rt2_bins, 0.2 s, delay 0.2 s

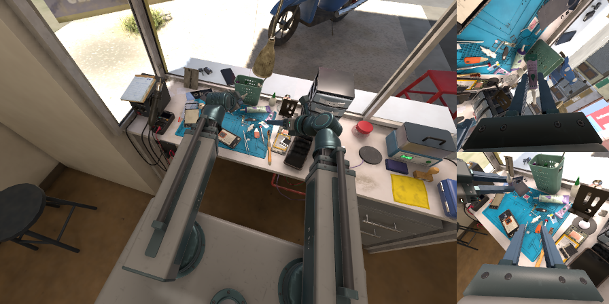R 579 7 163, 46 63 -63, 56 -75 -34, 33. L 654 175 166, 78 -9 -62, 49 72 50, 20. Camera 27 21 762, 51 16 -84, 31 -95 0

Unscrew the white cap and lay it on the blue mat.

0 129 164 133 137 129 129 159 121 157 128 148 126 108 217
